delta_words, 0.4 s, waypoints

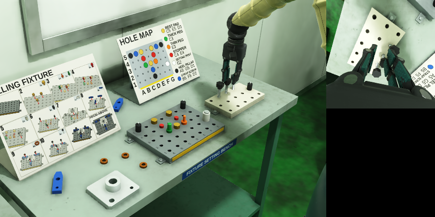R 301 792 1540, -1 100 -1, -87 -1 50, 30. Camera 913, 2 53 85, 100 -3 0

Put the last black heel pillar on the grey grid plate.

R right 99 down 14 away 71 tipaway 0
